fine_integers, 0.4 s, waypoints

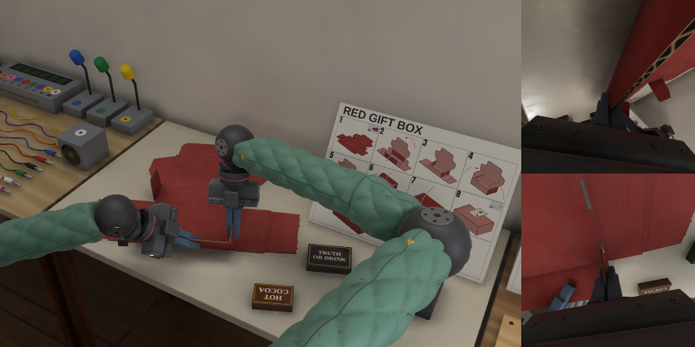R 774 -186 49, -34 0 -94, 0 -100 0, 2. L 740 -100 40, 39 -64 -66, 86 0 51, 3. Base. Camera -173 -366 948, 79 10 -60, 12 -99 -1
77375,-18643,4948,-30919,-25,5499,222,73965,-10030,4024,17812,14565,-1454,276,0,0,0

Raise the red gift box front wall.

77332,-18696,4792,-30918,-18,5428,2422,73977,-10053,3980,17814,14643,-1501,29,-5,0,3
